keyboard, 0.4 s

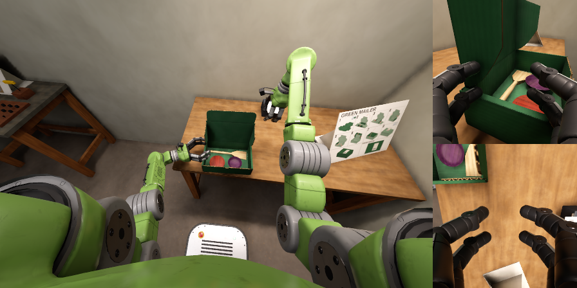R 247 486 497, -8 99 11, 8 -10 99, 37, tips 18 -26 147, 18 26 147, -18 26 147, -18 -27 147. L -58 658 424, 94 3 33, 33 0 -94, 60, tips 19 38 147, 18 -38 146, -18 -37 146, -18 38 146. Base. Camera 761, 0 83 56, 100 0 0

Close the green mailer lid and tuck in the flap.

R> a84 r9 w20 k1 l2 x1 L> f7 s1 middle 0 -1 1
